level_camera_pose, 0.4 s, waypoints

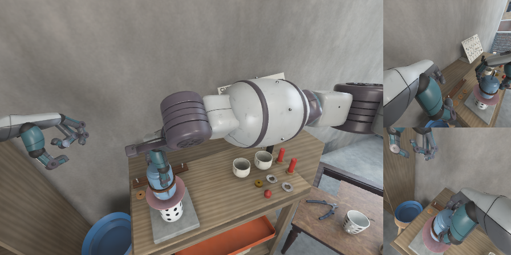R -134 389 330, -15 99 -9, -47 1 88, 63, tips 22 15 153, 34 98 154, 9 99 154. L -351 306 341, 41 91 -8, -20 1 -98, 29, tips 24 -24 133, 24 -92 135, 9 -54 93. Camera 652, -6 59 80, 100 10 0
R467597332485599491453501588063t500500500i500500500m500500500 L412577335541591492480501402029t500500500i500500500m500500500

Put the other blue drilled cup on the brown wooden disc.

R467597332484598491452500588070t500495500i500505500m500504500 L412576335541591493481501402029
